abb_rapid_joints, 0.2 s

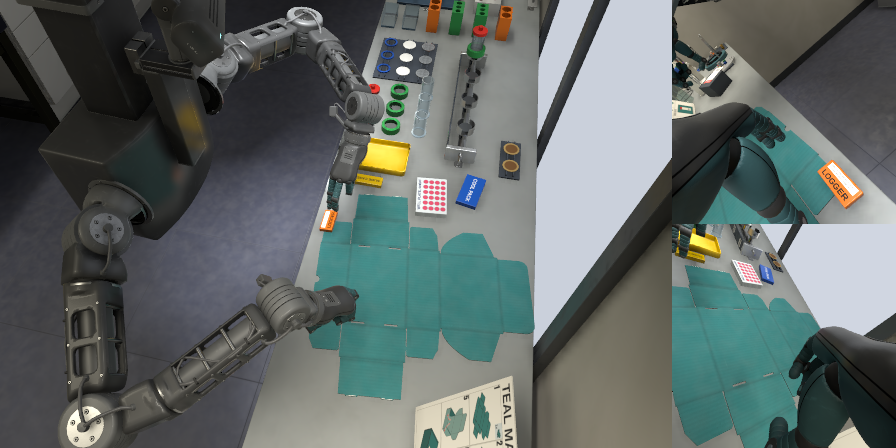R joints 47 63 -44 124 77 -68 2, 466 -190 188, -1 -1 -100, 64 77 -1, 30, tips 16 16 107, 16 78 108, 6 44 74, -10 40 66. L joints 56 70 -64 124 105 -67 -51, 377 184 140, -1 0 -100, 12 99 0, 96, tips 15 12 123, 24 -105 124, 6 -106 125, -10 -41 66. Torso joints 306. Base. Camera 631 -632 1178, -19 55 -81, 96 29 -2
T_ROB_R: MoveAbsJ [46.9,63.0,-44.4,123.8,76.7,-68.2,1.9], vmax, fine, tool0;
T_ROB_R: g_MoveTo 30.1;
T_ROB_R: Set_thumb [15.7,15.9,106.9];
T_ROB_R: Set_index [16.0,78.2,107.9];
T_ROB_R: Set_middle [6.1,43.7,74.1];
T_ROB_R: Set_ring [-10.1,40.3,66.3];
T_ROB_L: MoveAbsJ [56.2,69.6,-63.8,124.0,105.3,-66.5,-50.6], vmax, fine, tool0;
T_ROB_L: g_MoveTo 96.0;
T_ROB_L: Set_thumb [14.6,12.0,122.8];
T_ROB_L: Set_index [23.7,-104.9,124.4];
T_ROB_L: Set_middle [5.9,-105.8,125.3];
T_ROB_L: Set_ring [-9.7,-40.7,65.9];
Set_torso [306.0];
Set_base [0.0,0.0,0.0];

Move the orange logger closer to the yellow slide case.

T_ROB_R: MoveAbsJ [46.9,62.9,-44.5,123.9,76.5,-68.0,2.1], vmax, fine, tool0;
T_ROB_R: Set_thumb [15.7,15.8,107.7];
T_ROB_R: Set_index [16.1,78.3,107.8];
T_ROB_R: Set_middle [6.1,43.7,73.6];
T_ROB_R: Set_ring [-10.0,40.3,66.4];
T_ROB_L: MoveAbsJ [56.3,69.7,-63.8,123.9,105.5,-66.8,-50.7], vmax, fine, tool0;
T_ROB_L: Set_thumb [14.7,12.0,122.8];
T_ROB_L: Set_ring [-9.7,-40.7,66.0];
Set_base [1.7,-37.1,4.8];
